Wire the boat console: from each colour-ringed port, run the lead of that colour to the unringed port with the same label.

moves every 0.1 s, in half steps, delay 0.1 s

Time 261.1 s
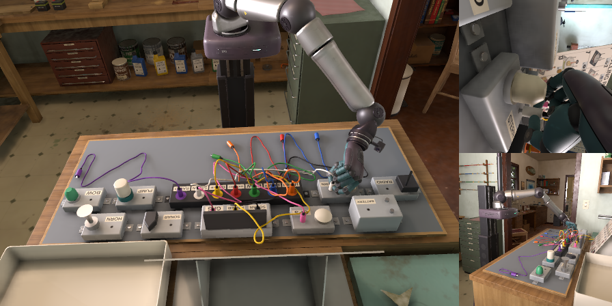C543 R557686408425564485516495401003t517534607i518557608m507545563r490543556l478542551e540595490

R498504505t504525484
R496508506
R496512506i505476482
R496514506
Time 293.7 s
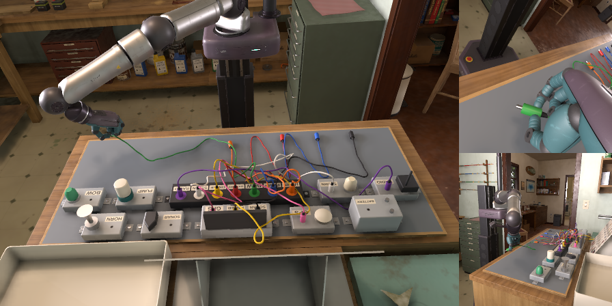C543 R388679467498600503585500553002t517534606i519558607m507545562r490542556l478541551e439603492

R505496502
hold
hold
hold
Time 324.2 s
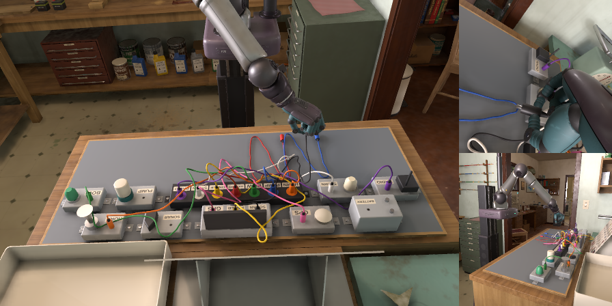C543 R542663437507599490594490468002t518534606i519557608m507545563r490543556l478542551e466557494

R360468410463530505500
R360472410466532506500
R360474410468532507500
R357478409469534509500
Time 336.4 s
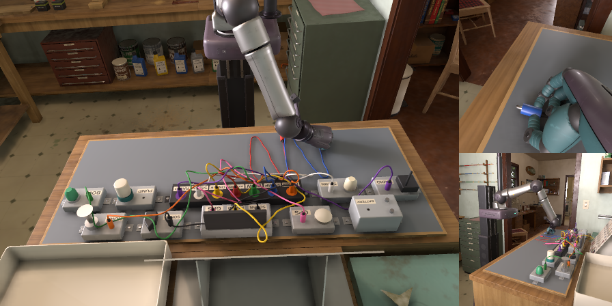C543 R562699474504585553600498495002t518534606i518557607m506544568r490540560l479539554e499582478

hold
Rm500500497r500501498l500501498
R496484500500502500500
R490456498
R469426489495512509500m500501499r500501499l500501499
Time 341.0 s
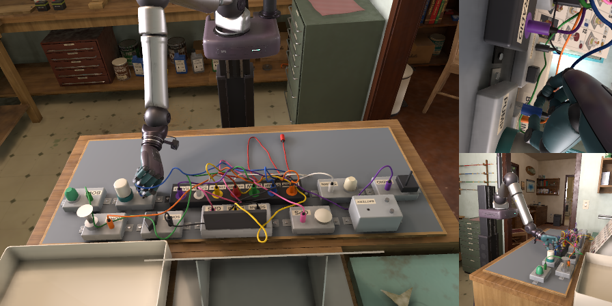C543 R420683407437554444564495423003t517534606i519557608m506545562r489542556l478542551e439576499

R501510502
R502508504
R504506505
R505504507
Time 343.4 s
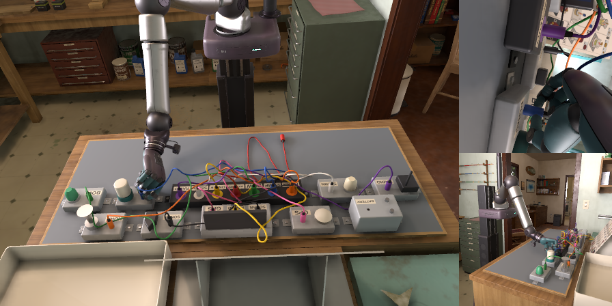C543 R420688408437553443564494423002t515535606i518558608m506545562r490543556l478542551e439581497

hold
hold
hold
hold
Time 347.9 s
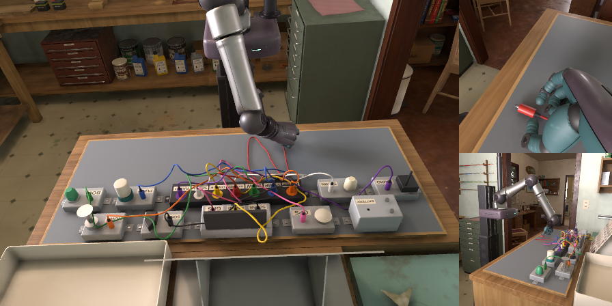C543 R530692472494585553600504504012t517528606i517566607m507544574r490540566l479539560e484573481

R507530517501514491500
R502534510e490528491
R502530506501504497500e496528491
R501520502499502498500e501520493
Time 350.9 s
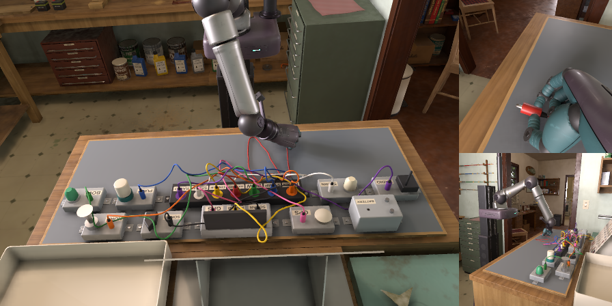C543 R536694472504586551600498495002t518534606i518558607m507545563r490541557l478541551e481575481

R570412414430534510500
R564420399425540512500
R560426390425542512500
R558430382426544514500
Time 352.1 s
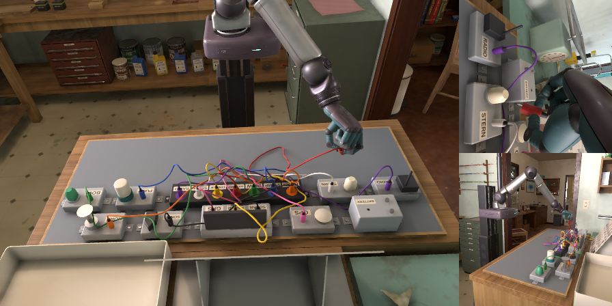C543 R564662414476586455579490439003t518534606i518558607m507545563r490542556l478541551e503557490

R553496358463536542500e636632477
R543530375472530542500
R532562397480522539500
R515580433487514530500
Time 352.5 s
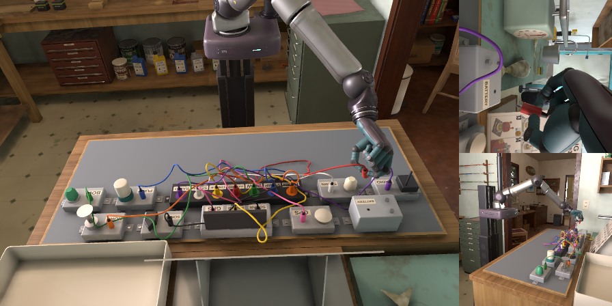C543 R572660391449568447567492426003t518534606i518558607m507545563r490542556l478541551e524574487

R504578464
R496554486
R496530495
hold
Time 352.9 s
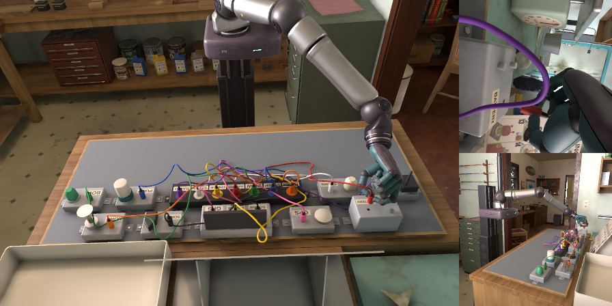C543 R573671382438558447563497422003t518534606i518558607m507545563r490542556l478541551e533595485

hold
hold
hold
R497504503t501515492i503486492r500501499
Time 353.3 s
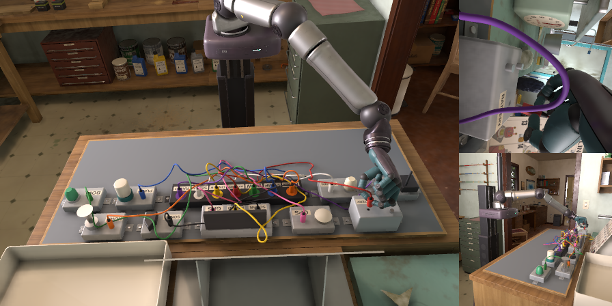C543 R574673381438558447563496423003t518534606i518558607m507545563r490542556l478541551e533597486

R497508503t501517491i503484490
R497512503t501517490
R499512503
R499510503i503483489
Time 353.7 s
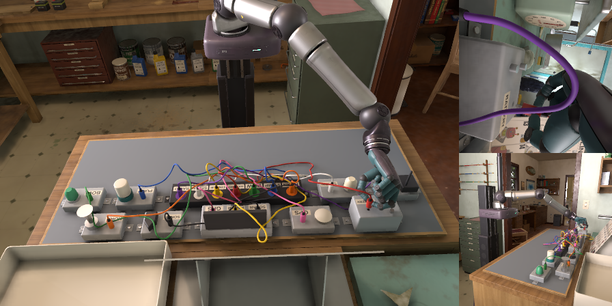C543 R574674381438558447563496423002t518534606i519558607m507545563r490543556l478541551e534597485

R499508503
R499506503
R500504504
R503504507
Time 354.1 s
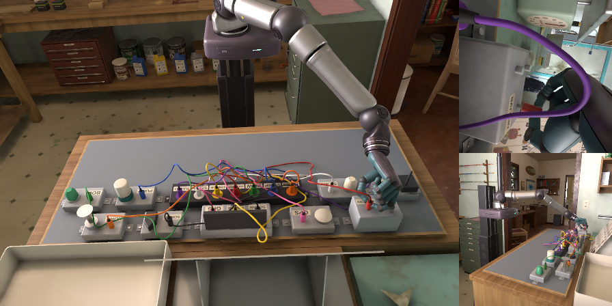C543 R574676381438558447563496423002t517535606i518558607m507545563r490543556l478541551e534599486

R505504511
R507504510
R505504511
R504504509
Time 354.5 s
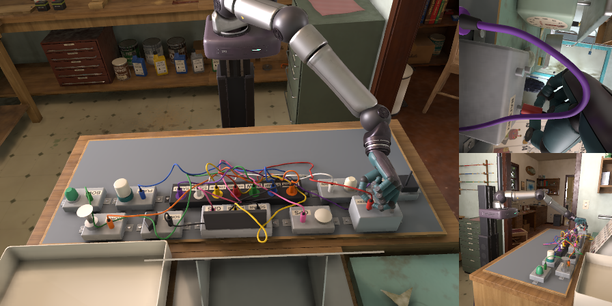C543 R574676382438557447563496423002t517535606i518558608m507545563r490543556l478541551e534599486

hold
hold
hold
Rt505521487i505480486
R499508507t505522486i505479485
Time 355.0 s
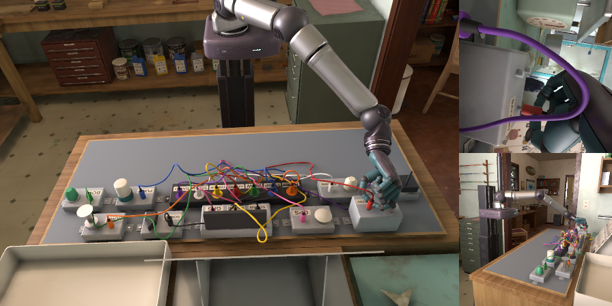C543 R575676382438557447563496422002t516535606i518558608m507545563r490543556l478541551e535599486

R497510508
R497514508i505478484
R499518509
R499522509
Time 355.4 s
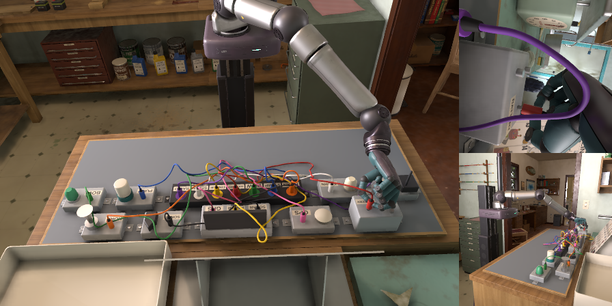C543 R575676382438557446563496422002t517535606i518558608m507545563r490543556l478541551e535599486

R499524509
R500528511
R500524511
R500520511
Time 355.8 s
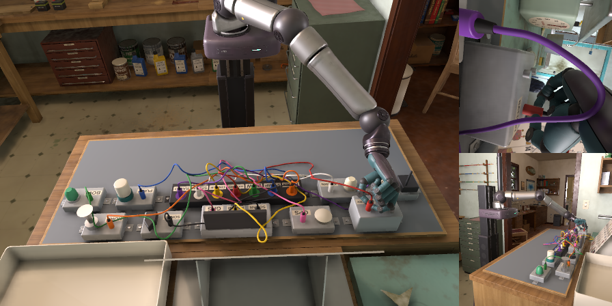C543 R575678382438557446563496422002t516535606i518559608m507545563r490543556l478541551e535601486

R501522513
R501526513
R501528513
hold
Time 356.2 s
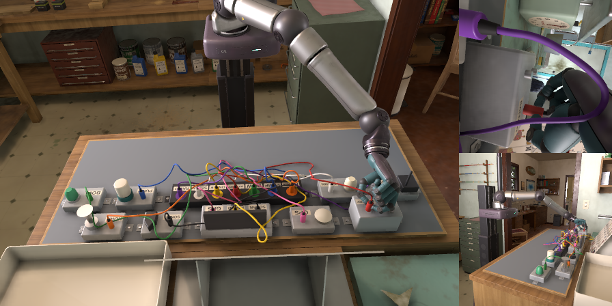C543 R575678382438557446563495422002t515535605i518559608m507545563r490543556l478541551e535602486

R498498501500500500500
R498498501
hold
hold
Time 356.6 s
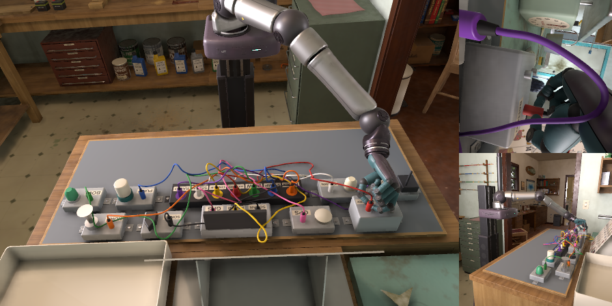C543 R575678382438557446563495422002t516535605i518558608m507545563r490543556l478541551e535602486

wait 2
Rt504521487i504480486
R498494505t502510495i502490495
R505470511501500497500t500499500i499500500
R512442519506500493500t500497500i500502500
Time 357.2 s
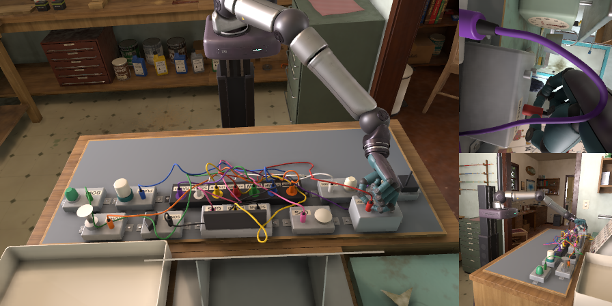C543 R575678382438557446563495422002t516535606i519559609m507545563r490543556l478541551e535601486

R516402532517500478500t500495501i500504499
R517378549531500461500t499487500i499514499m500499504r500498502l500499502
R512374573544500444500t499482504i497520502m500499506r500498506l500499503
R504378596546498439500t499484503m500500506r500500505l501497504
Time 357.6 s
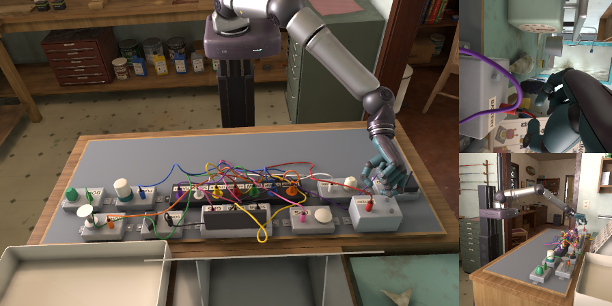C543 R578665387446569453562495422016t516525606i518568608m507545565r490541557l478541552e531588486

R493394622534496451500t499491502m500500506r500499503l501499505
R483408644517494469500t500497500m500499505r500500502
R472430660505494485500m500499504r500500502l500500503
R465446667498496494500t502505497i501495497r500500504l500500503
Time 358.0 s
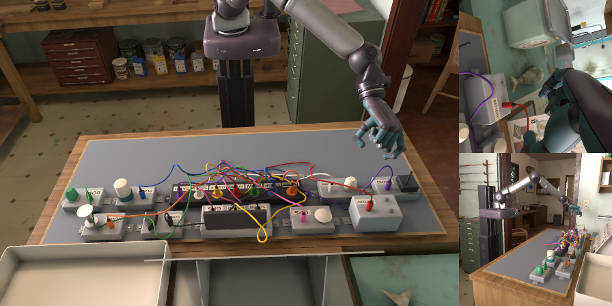C543 R578649406467587464562492422034t515513609i515580610m507544572r490541562l479539557e514563489

R455460669499498498500
R452468668504500498500t501505498
R448476663512504497500t500504500i500498500
R450482654519506494500t500506499i501494499m500500499l500500499
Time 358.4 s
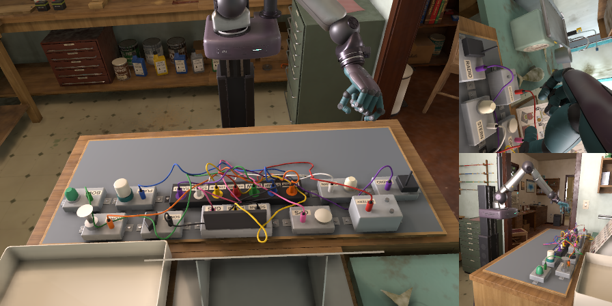C543 R572642432469588463563490423026t517518607i516575607m507544574r490541565l479539560e508544502

R457488629525508494500t500503500i500497500m500500501l501500500
R466494599527508493500t500507498i501492498m500500499r500500499l500500499
R478498561522508495500t500499500i499501501m500500501r500500501l501500500
R488500533514504496500t501504499i501494499m500500499r500500499l500500499
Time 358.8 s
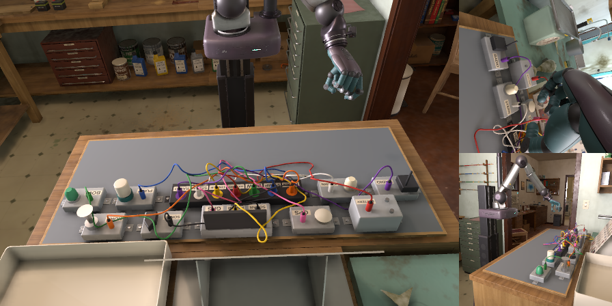C543 R566640452472593476560497420017t516525606i517569606m507544573r490541565l479539559e502534514

Rt500497501i499504501m500500501r500500501l500500501
hold
R497498503
hold
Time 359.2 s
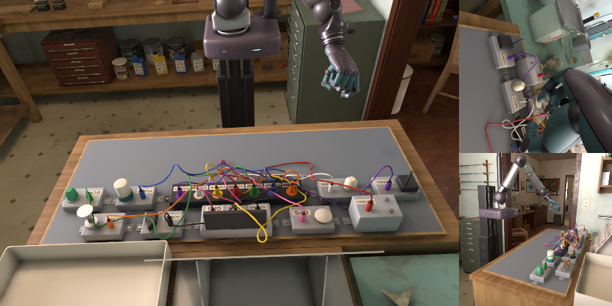C543 R565640455472594480559500419020t516523606i517572607m507544574r490541566l478539560e500533515

hold
hold
hold
hold
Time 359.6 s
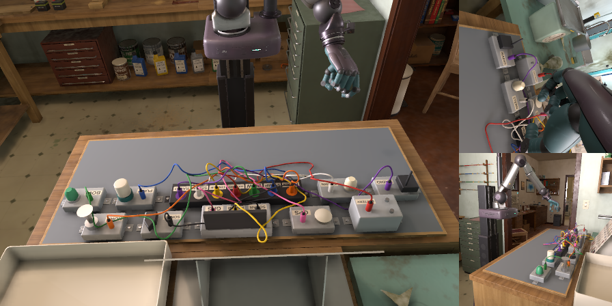C543 R565640455472594480559500419021t516522606i517572607m507544574r490541566l478539560e500533515

hold
hold
hold
hold
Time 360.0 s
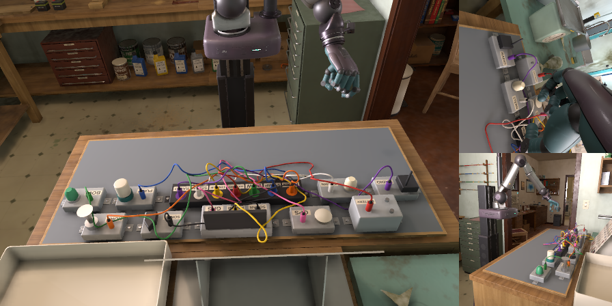C543 R565640455472594480559500419021t516522606i517572607m507544574r490541566l478539560e500533515

done
